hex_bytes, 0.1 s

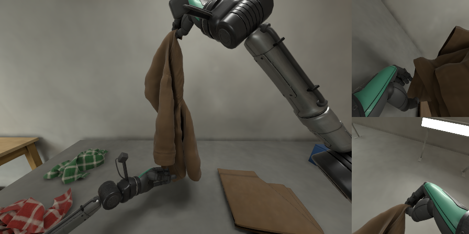R 3 -139 419, -41 26 87, -10 -97 24, 0, tips 15 36 124, 22 50 125, 5 49 126, -12 47 122, -28 88 110. L -15 369 378, 99 5 10, 12 -43 -90, 46, tips 15 -16 125, 21 -77 125, 4 -78 125, -12 -78 122, -27 -78 109. Base. Head 0 8. Camera 490, 0 31 95, 100 0 0

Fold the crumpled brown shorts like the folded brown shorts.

800800800800800800FFF80080080080080080080080080080080080080080080080080080080080080099880080080080080E80080081380080081380080081C7FF800800800800800
